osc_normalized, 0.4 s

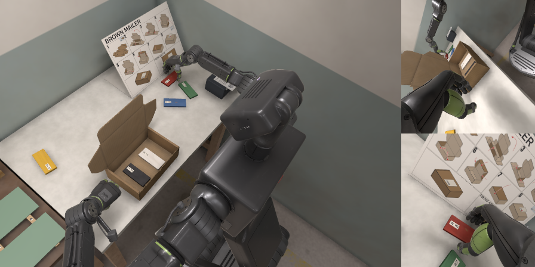R 615 -409 838, 1 0 -100, 100 1 1, 60, tips 15 9 124, 21 84 125, 4 84 125, -13 85 121, -27 87 109. L 351 264 909, 33 1 -94, -1 100 1, 30, tips 15 -24 124, 21 -69 125, 4 -69 126, -13 -70 122, -28 -72 109. Base. Camera -14 417 1883, 24 -50 -83, -80 -59 13

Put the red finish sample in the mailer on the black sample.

[0.001, 0.001, -0.153, -0.001, -0.009, -0.003, -0.25, 0.000, 0.000, 0.000, 0.000, 0.000, 0.000, 0.000, 0.000, 0.000, 0.000, 0.000, 0.000, 0.000, 0.000, 0.000, 0.000, 0.000, 0.000, 0.000, 0.000, 0.000, 0.38, 0.000, 0.000, 0.000, 0.000, 0.000, 0.000, 0.000, 0.000, 0.000, 0.000, 0.000, 0.000, 0.000, 0.000, 0.000, 0.000, 0.000, 0.000]
